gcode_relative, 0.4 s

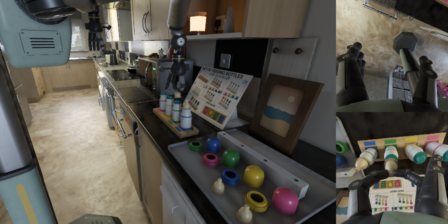R 565 -159 1102, 1 2 -100, 26 97 2, 7, tips 0 -15 128, 23 90 140, 0 10 130, -23 90 140. L 364 320 1299, 0 1 -100, 0 -100 -1, 126, tips 0 76 145, 23 -74 147, 0 -74 147, -23 -74 147. Base. Camera -18 -794 1331, 59 72 -37, 77 -63 0

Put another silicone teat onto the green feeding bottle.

T1 G91 G1 X-0.2 Y-0.4 Z-13.7 A0.0 B0.0 C0.0 S0.0
